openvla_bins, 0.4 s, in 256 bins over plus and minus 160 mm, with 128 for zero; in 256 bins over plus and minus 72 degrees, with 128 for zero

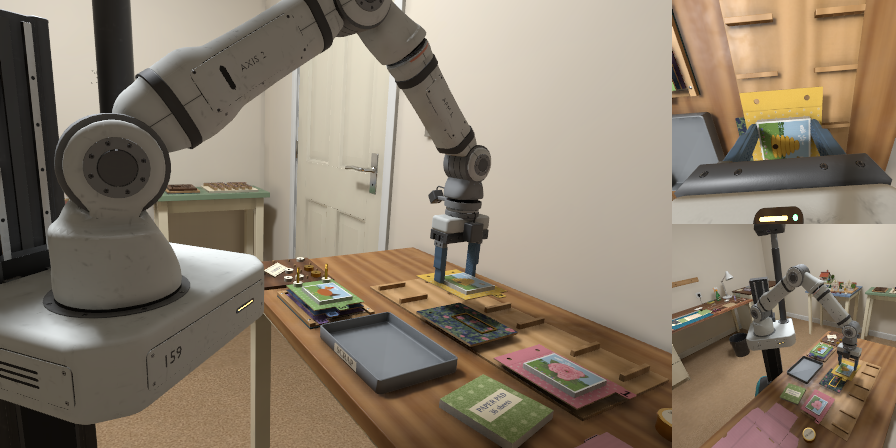R 242 101 877, -4 97 22, 88 -7 47, 73. Base. Camera 363, 4 -98 -22

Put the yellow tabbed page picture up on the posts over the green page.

55 117 126 128 128 128 150 128 128 128
